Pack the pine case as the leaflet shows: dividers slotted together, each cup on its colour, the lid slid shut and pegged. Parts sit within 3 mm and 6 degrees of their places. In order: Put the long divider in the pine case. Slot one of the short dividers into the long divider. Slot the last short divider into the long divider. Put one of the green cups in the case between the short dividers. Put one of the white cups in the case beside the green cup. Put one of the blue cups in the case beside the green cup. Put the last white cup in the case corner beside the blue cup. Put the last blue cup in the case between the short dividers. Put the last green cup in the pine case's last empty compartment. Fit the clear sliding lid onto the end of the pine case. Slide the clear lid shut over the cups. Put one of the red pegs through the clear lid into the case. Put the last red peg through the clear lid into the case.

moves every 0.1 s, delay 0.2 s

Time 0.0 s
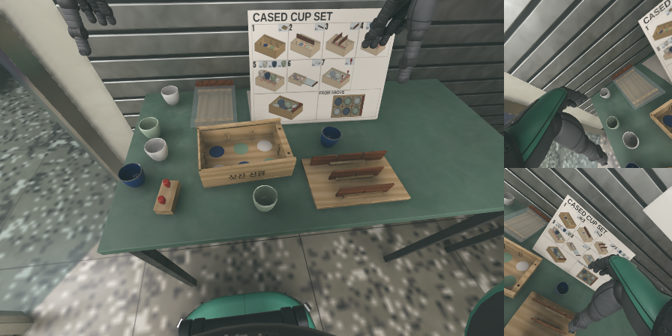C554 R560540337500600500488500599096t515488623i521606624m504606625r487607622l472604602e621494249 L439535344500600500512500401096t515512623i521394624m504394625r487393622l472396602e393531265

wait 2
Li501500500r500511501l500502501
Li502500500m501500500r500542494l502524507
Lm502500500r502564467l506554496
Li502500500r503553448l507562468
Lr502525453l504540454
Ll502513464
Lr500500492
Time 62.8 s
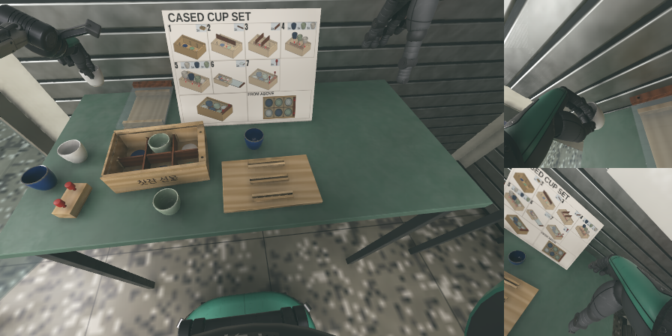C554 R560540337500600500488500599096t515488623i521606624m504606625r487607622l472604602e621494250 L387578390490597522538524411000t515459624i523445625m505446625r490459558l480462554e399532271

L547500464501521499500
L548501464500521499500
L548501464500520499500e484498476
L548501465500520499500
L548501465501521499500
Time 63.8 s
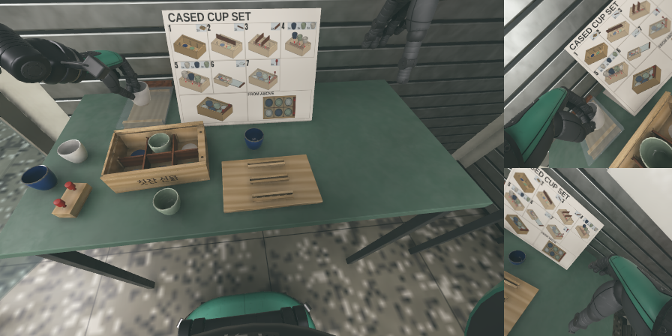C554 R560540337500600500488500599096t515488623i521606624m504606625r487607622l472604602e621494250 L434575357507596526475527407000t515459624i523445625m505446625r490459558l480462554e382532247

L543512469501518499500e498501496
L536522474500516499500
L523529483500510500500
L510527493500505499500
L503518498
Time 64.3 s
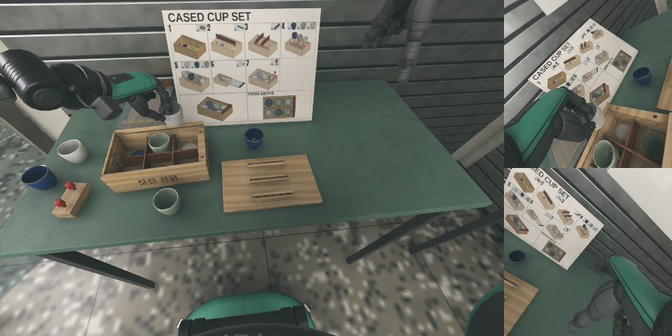C554 R560540337500600500488500599096t515488623i521606624m504606625r487607622l472604602e621494250 L455581342514596524448528419000t515459624i523445625m505446625r490459558l480462554e382533246

hold
hold
hold
hold
hold
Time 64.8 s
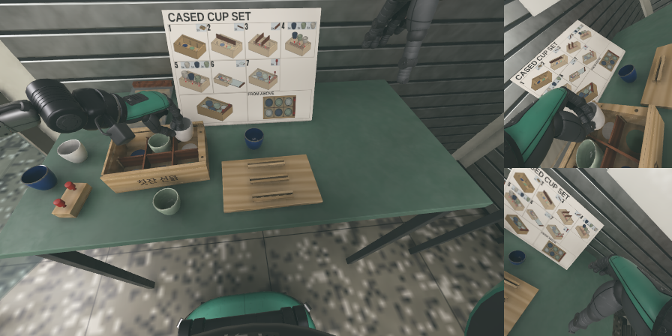C554 R560540337500600500488500599096t515488623i521606624m504606625r487607622l472604602e621494249 L457587341515596524446528421000t515459624i523445625m505446625r490459558l480462554e382535246

L499499501
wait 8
L500505500498500501500
L501511500496500502500
L501518500
L501520500499500501500
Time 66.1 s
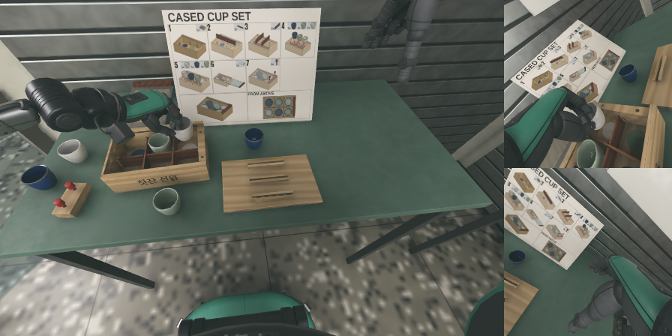C554 R560540337500600500488500599096t515488623i521606624m504606625r487607622l472604602e621494250 L456589341514596522446526420000t515459624i523445625m505446625r490459558l480462554e383535248

L500519499
L500516499
L500512499
L500508500
hold
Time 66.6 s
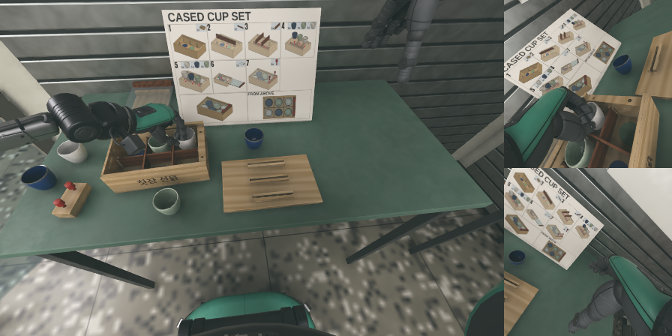C554 R560540337500600500488500599096t515488623i521606624m504606625r487607622l472604602e621494250 L457598341513597520446524420000t515459624i523445625m505446625r490459558l480462554e384538249

hold
hold
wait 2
L500500499
hold
hold
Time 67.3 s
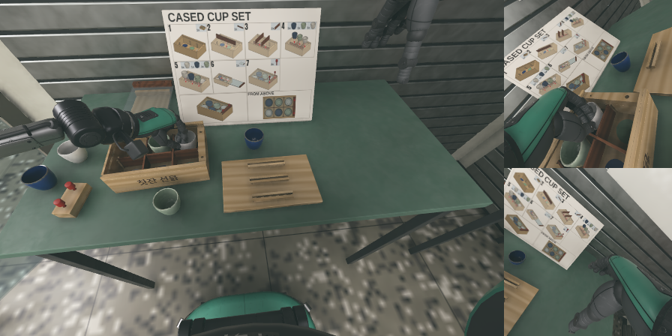C554 R560540337500600500488500599096t515488623i521606624m504606625r487607622l472604602e621494249 L457599341513597520445524420000t515459624i523445625m505446625r490459558l480462554e384539249

hold
Lt500491497i499504499m500505498l500500501
Lt501500500i500501500m500501500l500500501
Lt500501500i500499500m500499500l501500500
Lt500501500i500498500m500498500l501500500
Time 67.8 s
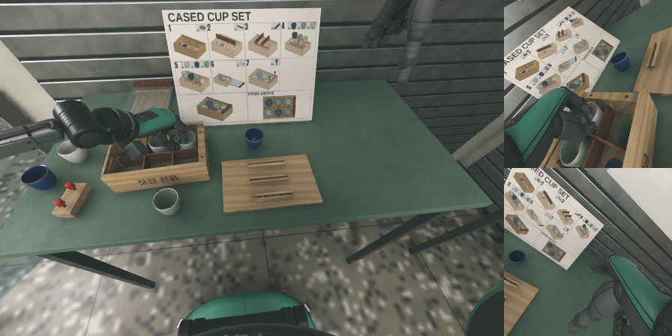C554 R560540337500600500488500599096t515488623i521606624m504606625r487607622l472604602e621494250 L457599341513597520446524420000t515460624i523445625m505446625r490459558l479462554e384539249

Lt500501500i500497500m500498500
Lt500502500i500497500m500497500
Lt500503500i500497500
Li500499500m500497500r500500501l500500501
Lt499502500r500500502l500500502
Lt499502500i501499500m501499500r500499504l500499504
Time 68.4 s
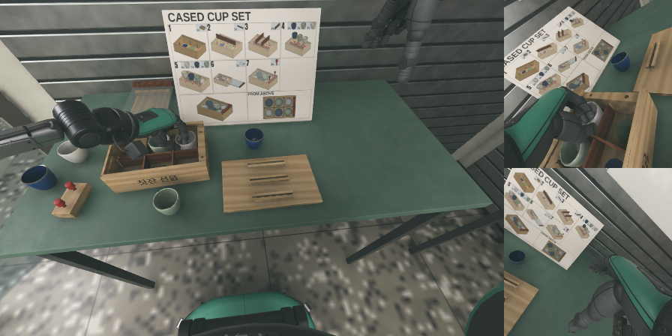C554 R560540337500600500488500599096t515488623i521606624m504606625r487607622l472604602e621494250 L457599341513597520446524420008t516464624i523441625m505442625r490459558l479462554e384539249

L501496500m501499500r500500504
L501490500r500500504l500499503
L500482500t500501500
L500477499r500500502e498489498
L500479500r500500502l500500501
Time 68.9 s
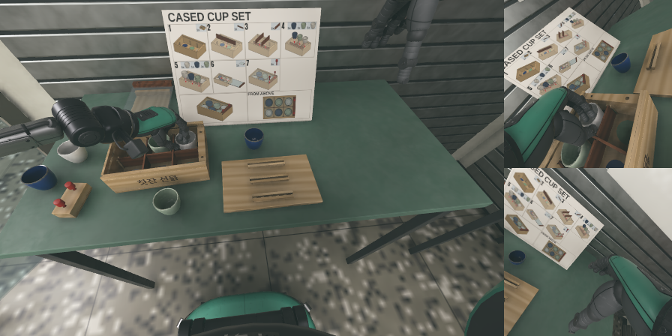C554 R560540337500600500488500599096t515488623i521606624m504606625r487607622l472604602e621494249 L457597341513597520446524420011t515466624i524440625m506440626r490459563l479461558e383538249

L500489500
L500497500
hold
hold
hold
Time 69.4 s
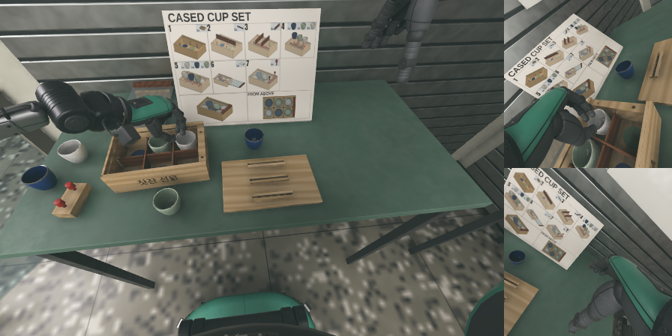C554 R560541337500600500488500599096t515488623i521606624m504606625r487607622l472604602e621494250 L457590341513597520446524420012t515467624i524440625m506440626r490459566l479461559e383535248

Ri501500500r500492501l500499501
Ri502500500m501500500r500462496l502480507
Rm502500500r502437471l505448499
Ri502500500m502500500r502445450l507437472
Rr502471450l505457452
Rr501494471
Rl500500480
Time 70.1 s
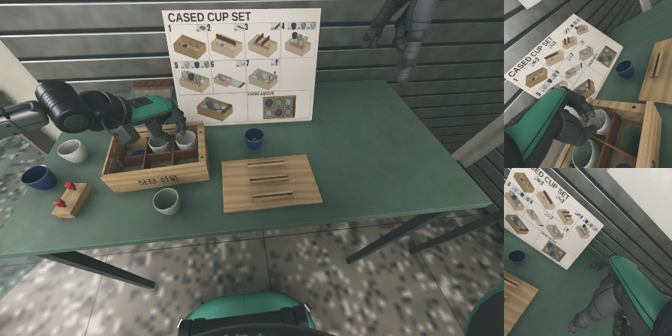C554 R560540337500600500488500599096t515488623i523605624m506606625r489541585l478544591e621494250 L457590341513597520446524420012t515467624i524440625m506440626r490459566l479461559e383535248

Rr501501497
Rl501500498
R503499500
R508497501501502501500
R515496502501503502500
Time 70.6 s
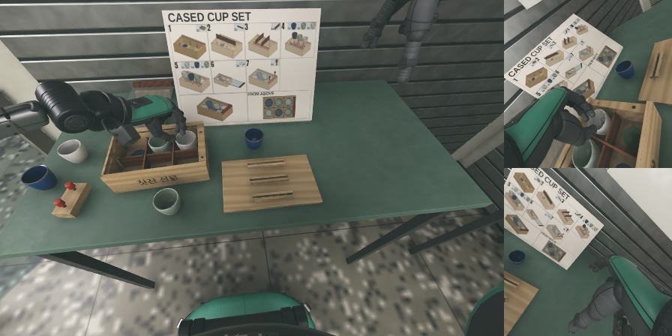C554 R560540337500600500488500599096t515488623i524605624m506606625r490540566l479539560e621494249 L457590341513597520446524420012t515467624i524440625m506440626r490459566l479461559e383535248

R520495502502504502500e508511491
R525495502502505502500e509514489
R528495502502505503500e510517488
R529497502502505505500e512524489
R529498502502505505500e512527490
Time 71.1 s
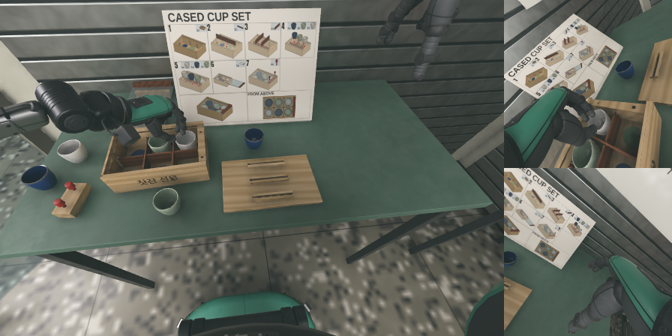C554 R569538338497600503494497600096t515488623i524605624m506606625r491541566l479539560e625501245 L457590341513597520445524420012t515467624i524440625m506440626r490459566l479461559e383535248

R527502502501505506500e511531494
R523505503500503506500e510534497
R517509504500502507500e508537501
R509513506499500507500e505540508
R499517509498499507500e502542515
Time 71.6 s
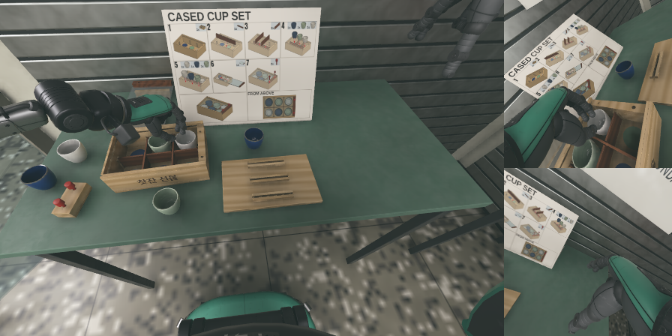C554 R581539340486599505502495600096t515488623i524605624m506606625r491541566l479539560e631517243 L457590341513597520446524420012t515467624i524440625m506440626r490459566l479461559e383535248

R487524513497499508500e497541523
R473529517496499508500e492539530
R458534519494498507500e486538539
R446532520493498505500e480530545
R437530517493498503500e475520547
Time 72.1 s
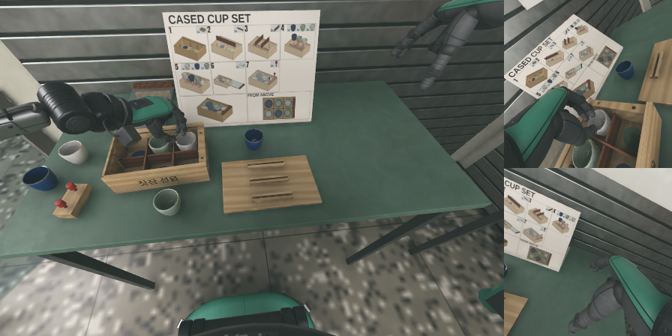C554 R575550346473596500501500600096t515488623i524605624m506606625r491541566l479539560e628537256 L457590341513597520445524420012t515467624i524440625m506440626r490459566l479461559e383535248

R431527513494497500500e472514546
R430522509496496498500e469508545
R430519505498496495500e467502542
R434515502500496493500e466495539
R439510499502496491500e467489535
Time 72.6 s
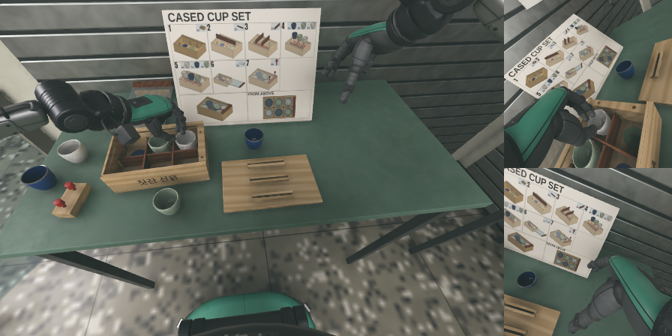C554 R543563352472595488495511599096t515488623i524605624m506606625r491541566l479539560e613544278 L457590341513597520446524420012t515467624i524440625m506440626r490459566l479461559e383535248

R447508497503497490500e468487531
R454506497505497490500e470486526
R461504497506497491500e472484521
R469504497506498491500e476484516
R476502497505498492500e479486513
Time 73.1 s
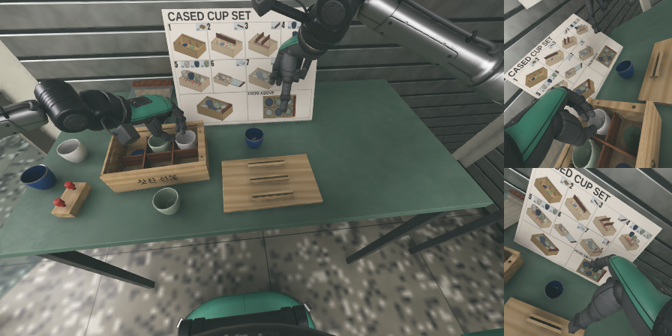C554 R516568351488599492491507599096t515488623i524605624m506606625r491541566l479539560e597537293 L457590340513597520446524420012t515467624i524440625m506440626r490459566l479461559e383535248

R482501498505499494500e484489509
R487501499504499496500e489492506
R493500499e492494504
R497500499501500499500
hold
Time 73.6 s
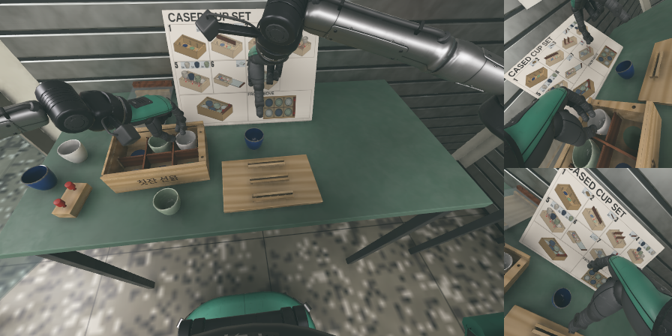C554 R506570351499600500489500599096t515488623i524605624m506606625r491541566l479539560e590532298 L457590341513597520446524420012t515467624i524440625m506440626r490459566l479461559e383535248

hold
hold
R502506498502492501500t500502500i500496501m500498500 L495487495499499500500
R504512496504485502500t500507501i500490501m500493500 L488475489498498501500
R506515495505481502500t500511501i500486501m500488500 L477471478497496502500
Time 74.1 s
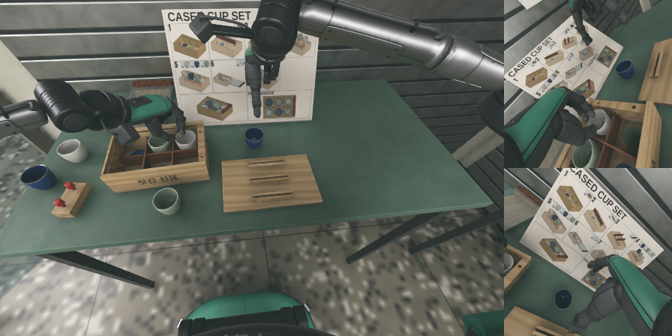C554 R505570350500600500488500599096t515488623i524605624m506606625r491541566l479539560e590532297 L457590340513597520446524420012t515467624i524440625m506440626r490459566l479461559e383534247

R506513494506481503500t500515501i500488500m500488500 L469475469495495502500
R505514495506481503500t500512500i500489500m500488500 L463479463494494502500
R504515495505481503500t500512500i500489500m500488500 L461479463494493503500
R504516495505480503500t500512500i500488500m500488500 L461480463494493503500
R505517495505481503500t500513500i500489500m500488500 L462480463494493503500
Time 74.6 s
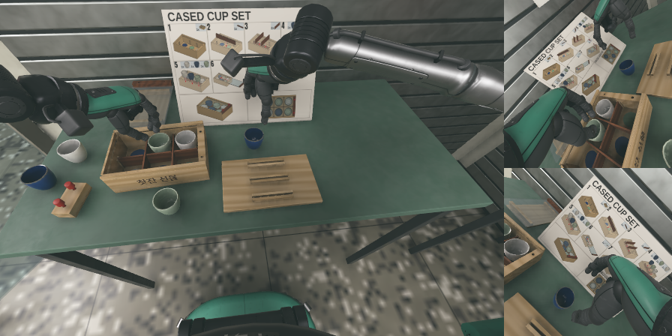C554 R508577349494599509457489590069t515505624i524587626m506590625r491541566l479539560e602538290 L443578327509599515452517414012t515467624i524440625m506440626r490459566l479461559e377530228

R506522495506481503500t500511500i500488500m500488500 L462480463494493503500
R505526496505482503500t500510500i500488500m500488500e515505486 L462479463494493503500
R504528497504486502500t500509500i500494500m500489500 L462480464493494503500
R503526499502492501500t500508500i500495500m500495500 L464482466494494502500e507503464
R501518499t500503500m500496500 L469485472495495502500e507505471
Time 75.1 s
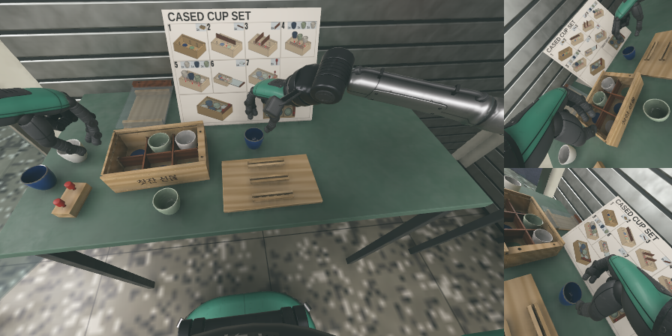C554 R510588347486598514432480570034t515521624i524569626m506572625r491541566l479539560e609541284 L424568308503600506462507408012t515467624i524440625m506440626r490459566l479461559e377529205

R500507500500499501500t500499500m500499500 L477488479496496501500e505506479
R500500500t500505499i499496499m500495499r500500499l500500499 L488494489497498501500e503501492
Rt500502500i500500499m500499500r499500500 L495497496e501499498
Rt500504499i500499499m500498499r500500499
Rt500499500i500502500m500501500r499500500
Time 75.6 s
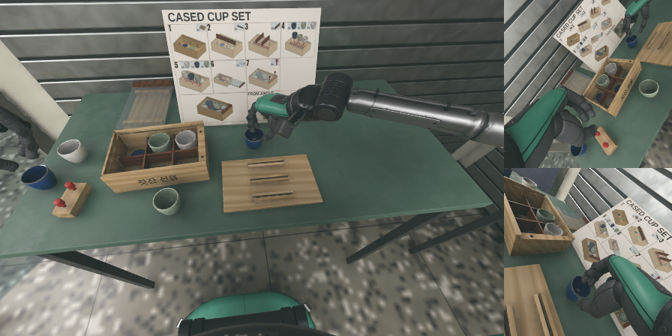C554 R510593346484598515429478566023t515527624i523564625m506565625r491541566l479539560e610543283 L413562297500600500469500405012t515467624i524440625m506440626r490459566l479461559e380530196

hold
R500504500t500503501i500497501m500496501r500500501
R500511500l500500501
R500517500t500504500i500496500
R499518500501500500500t500506500i500494500m500494500
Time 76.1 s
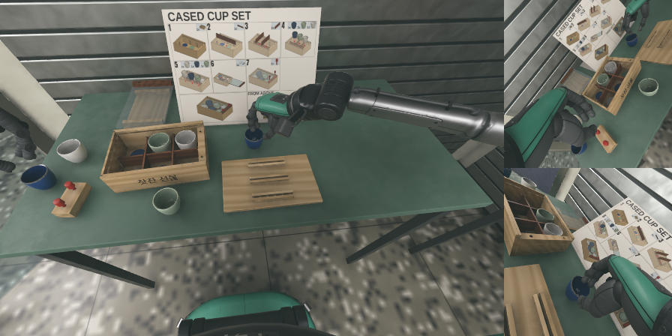C554 R510594347484598515429478566020t515529624i524564625m506563625r490540566l479539559e609543283 L412562297500600500469500405012t515467624i524440625m506440626r490459566l479461559e380530196

R500514501t500505500i500494500m500494500
R500507500t500505500m500494500
R500502500t500505500i500494500m500494500
Ri500494500m500494500
Rt500505498i500497499m500498498r500500499l500500499
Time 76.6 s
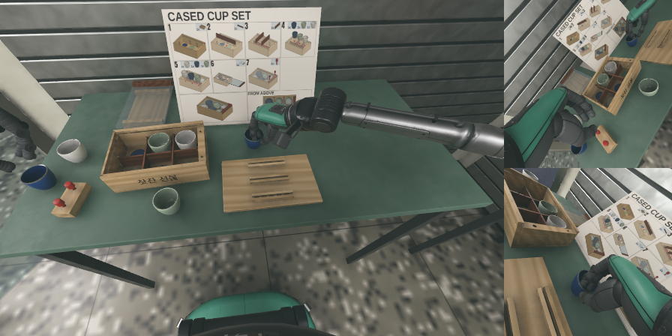C554 R510601347484597516429477566005t515536625i524557626m506556626r490540567l479539560e609546283 L412562297500600500469500405012t515467624i524440625m506440626r490459566l479461559e380530195

Rt501513495i498495497m500495496r500500497l500500498
Rt502522491i498492496m499492495l501500497
Rt502522491i498491496m499490495r500500497
Ri498490496r500500497l501501497
Rr500500497
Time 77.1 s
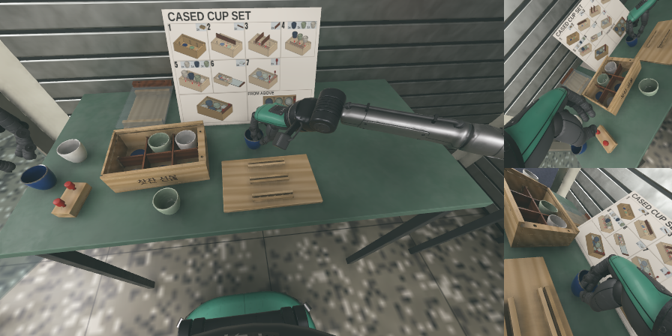C554 R510601347484597516429477566001t515538624i524554625m506554625r490540564l479539558e609546283 L412562297500600500469500405012t515467624i524440625m506440626r490459566l479461559e380530195

Rr500500497l501500498
Rm500490495r500500497l500500498
hold
Rr500501498l501498500
hold
hold
Rl501500500
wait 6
R500484500
R500466500
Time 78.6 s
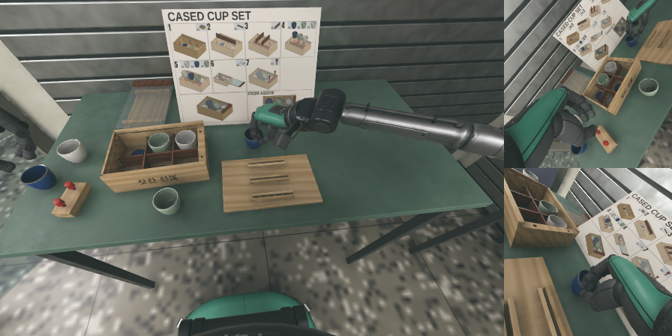C554 R510601347484597516429477566000t515539624i523554625m507554625r491541559l480538554e609546283 L412562297500600500469500405012t515467624i524440625m506440626r490459566l479461559e380530195

R500450500
R500447500e503478502
R500453500
R499464500
R500481500
